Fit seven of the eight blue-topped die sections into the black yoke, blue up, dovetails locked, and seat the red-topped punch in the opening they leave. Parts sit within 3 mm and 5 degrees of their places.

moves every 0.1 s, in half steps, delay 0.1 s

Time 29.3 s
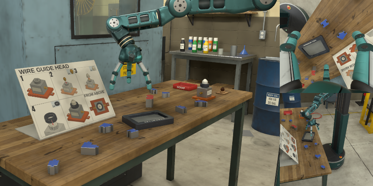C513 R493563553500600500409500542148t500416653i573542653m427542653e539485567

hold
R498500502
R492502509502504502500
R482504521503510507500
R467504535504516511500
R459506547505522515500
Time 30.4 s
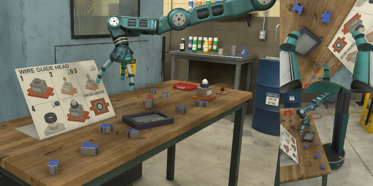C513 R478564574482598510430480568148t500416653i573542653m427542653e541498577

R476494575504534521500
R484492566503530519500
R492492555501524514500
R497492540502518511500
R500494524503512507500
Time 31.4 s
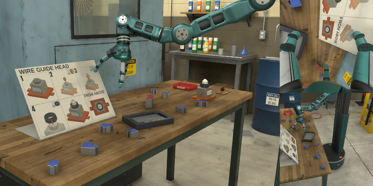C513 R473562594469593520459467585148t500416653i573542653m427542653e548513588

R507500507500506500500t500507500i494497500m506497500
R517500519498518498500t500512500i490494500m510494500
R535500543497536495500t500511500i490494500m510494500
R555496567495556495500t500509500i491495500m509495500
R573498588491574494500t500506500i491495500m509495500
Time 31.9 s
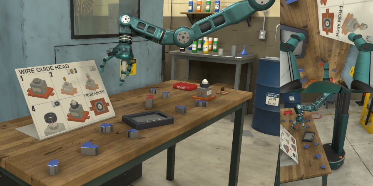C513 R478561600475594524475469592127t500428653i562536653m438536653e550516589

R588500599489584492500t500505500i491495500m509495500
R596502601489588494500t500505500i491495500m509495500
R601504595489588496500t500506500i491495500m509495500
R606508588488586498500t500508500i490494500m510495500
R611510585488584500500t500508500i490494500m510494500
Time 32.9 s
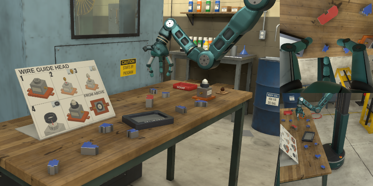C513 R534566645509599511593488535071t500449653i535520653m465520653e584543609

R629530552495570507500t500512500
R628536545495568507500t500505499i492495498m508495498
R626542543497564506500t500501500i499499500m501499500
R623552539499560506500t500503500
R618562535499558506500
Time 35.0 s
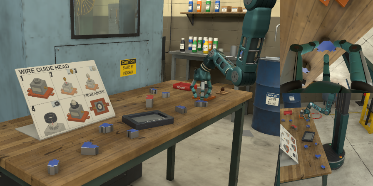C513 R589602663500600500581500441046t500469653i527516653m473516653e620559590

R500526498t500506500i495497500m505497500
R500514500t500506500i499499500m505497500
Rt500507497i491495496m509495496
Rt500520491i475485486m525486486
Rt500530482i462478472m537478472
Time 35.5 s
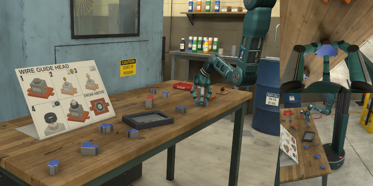C513 R589608663500600500580500440037t500474653i524514653m477513653e620560589

Rt500526486i467481478m533481478
Rt500523488i470483481m530483480
Rm530483481
Ri470483482
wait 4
R500496500
hold
hold
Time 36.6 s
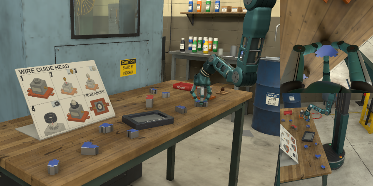C513 R589608663500600500580500440034t500476652i522513652m478513652e620560589

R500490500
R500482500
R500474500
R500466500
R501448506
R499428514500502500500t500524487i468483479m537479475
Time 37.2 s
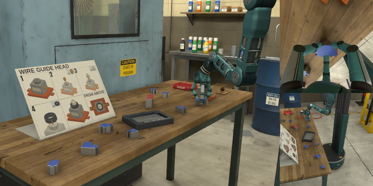C513 R589604663500600500580500440033t500477651i521512652m476514653e620560589

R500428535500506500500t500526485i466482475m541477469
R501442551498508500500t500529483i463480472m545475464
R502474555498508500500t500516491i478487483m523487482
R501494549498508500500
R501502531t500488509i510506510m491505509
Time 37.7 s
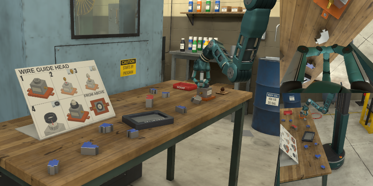C513 R589589672500600500577500437000t500493644i505503643m494503643e618557601

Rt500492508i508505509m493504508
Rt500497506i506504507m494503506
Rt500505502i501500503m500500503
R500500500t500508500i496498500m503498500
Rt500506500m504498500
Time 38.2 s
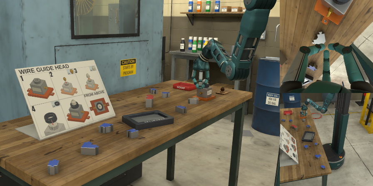C513 R589590676500600500576500435010t500488653i512507653m488507652e617555605

Rt500505500i495497500m505497500
Rt500494500i503502500m498501500
Rt500488500i508505500m492505500
R498502500t500483499i513507499m487508499
R498506502500498500500t500481500i516509500m484509500
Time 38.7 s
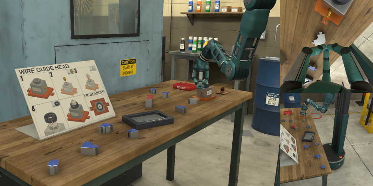C513 R589590676500600500576500435007t500488653i511506652m490506652e617555605

R496510501500496500500t500481500i517510500m483510500
R496510501500496500500t500482500i517510500m483510500
R496512501500496500500t500482500i517510500m483510500
R496514501500496500500t500487500i513507500m487507500
R494516501500494500500
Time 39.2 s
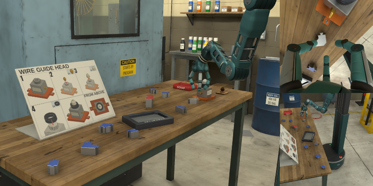C513 R588592677500600500578500437062t500460653i534520652m466520652e617555605

R493516503500494500500
R493516503500494500500
R493516503500494500500
R493516503500494500500
R494514501500494500500
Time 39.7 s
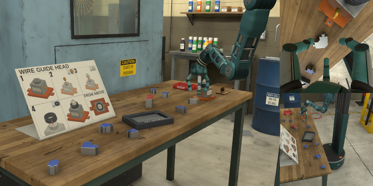C513 R587596677501600500581499441079t500452653i542524652m459524652e616555605

R494514501502494500500
R494514501502496502500
R496512501500496502500
R498510502500496500500
R498508502
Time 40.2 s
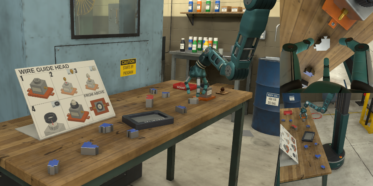C513 R585600677500600500584500445079t500452653i542524652m459524652e616555605

R498506502500498500500
hold
hold
R498508500
R498520500
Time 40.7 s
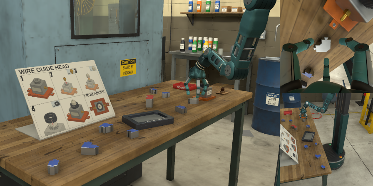C513 R585601678500600500584500446079t500452653i542524652m459524652e616555605

R498532500500498500500
R500538500
R500534500
R500524500
hold
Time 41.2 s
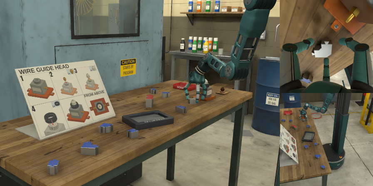C513 R585609678500600500585500447079t500452653i542524652m459524652e616555605

R500504498
hold
hold
Rt500505500i497498500
Rt500502501i499499501
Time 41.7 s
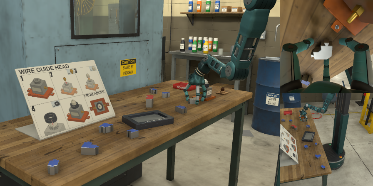C513 R585611678500600500585500447079t500452653i542524652m459524652e616555605

Rt500502501
Rt500502501i499499501
Rt500502501
Rt500502501
Rt500502501i499499501
Ri499499501
Rt500502501
Rt500502501i499499501
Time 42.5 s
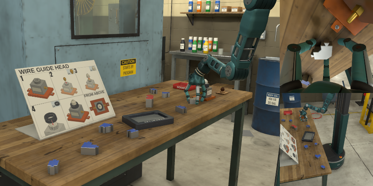C513 R585611678500600500585500447072t500459655i538522654m459524652e616555605

Rt500502501i499499501
Rt500502501
Rt500502501i499499501
Rt500502501
Rt500502501i499499501
Rt500503500
R500502500t500503500
Rt500503500i499499500
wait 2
R500496500
R500490500
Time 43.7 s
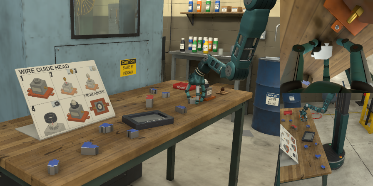C513 R585610678500600500585500447067t500464657i536521656m459524652e616555605

R500490500
hold
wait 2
Rt500504500i496498499
Ri499499501
Rt500504500i499499501
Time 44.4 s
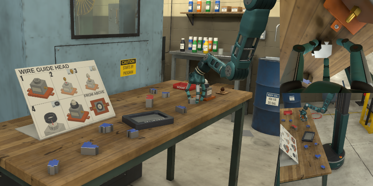C513 R585609678500600500585500447065t500465657i535520656m459524652e616555605

Rt500504499i499499500
Rt500505499i499499500
hold
Rt500503500i499499501
Rt500503500
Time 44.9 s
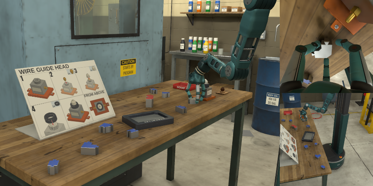C513 R585609678500600500585500447059t500473656i534519656m459524652e616555605

Rt500503500
Rt500504499i498499500
Rt500504499i497499500
Rt500505499
Ri500500499
Ri497498500
hold
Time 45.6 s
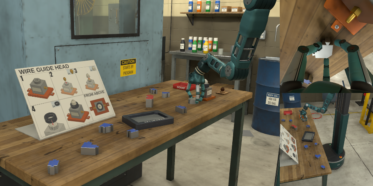C513 R584609678500600500585500447053t500478656i530518657m459524652e616555605

Ri498499500
Ri498499500
Ri497498500
hold
hold
Ri497498499
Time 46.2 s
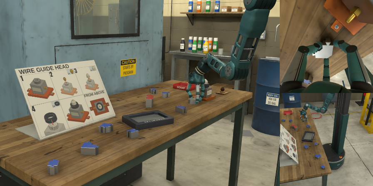C513 R585609678500600500585500447050t500479656i526515657m459524652e616555605

Ri496498499
hold
hold
Rt500498499i501501499
Ri502501500
hold
Rt500498499i502501500
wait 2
Rt500499499i501501499
hold
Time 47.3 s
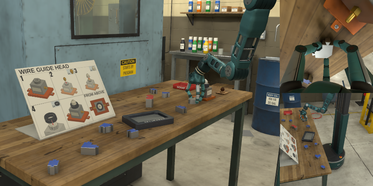C513 R585609678500600500585500447053t500475654i528516656m459524652e616555605

Rt500500499i501501499
Rt500501499
Ri501501499
hold
Ri501501500
R502500498500506500500i501501500
R504502499500510500500
Ri501501499
Rt500501499
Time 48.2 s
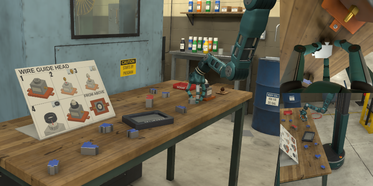C513 R585609678500600500583500444054t500476653i530517655m459524652e616556604

Rt500502499i501501499
Rt500503499
Rt500500499i496498499
Rt500503500i499499500
hold
Ri499499500
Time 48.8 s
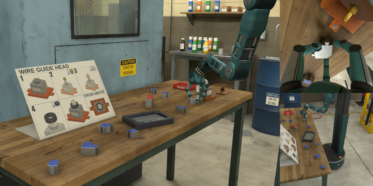C513 R585609678500600500582500443053t500476652i529517654m459524652e616556604

Rt500502500i499499501
hold
Ri499499501
hold
Ri499499500
Ri499499500
hold
Ri499499500
Ri499499500
hold
R502504500i499499500
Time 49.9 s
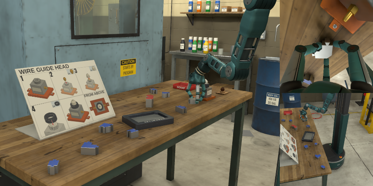C513 R585609678500600500582500443051t500477653i526515655m459524652e616556604

R502508500
Ri499499500
hold
Ri499499500
hold
Rt500502500i499499499
Rt500503499
hold
Rt500503499i498499499
Rt500503499i497498499
R500500498
Ri496498499
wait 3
R500496498
R501492496
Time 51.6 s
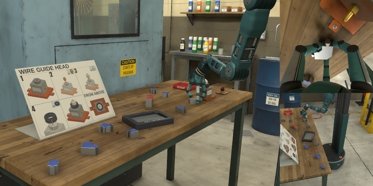C513 R585610678500600500582500443048t500478653i524514654m459524652e617556604

R499488496
R499486494
R497484491
R498482489
R498484487
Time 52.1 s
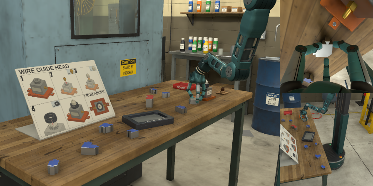C513 R585608676500600500582500443049t500478653i524514654m459524652e617556603

R499486486
R499488484t500499500i499499499
R499490486t500497500
R499492486
R498494487t500499500
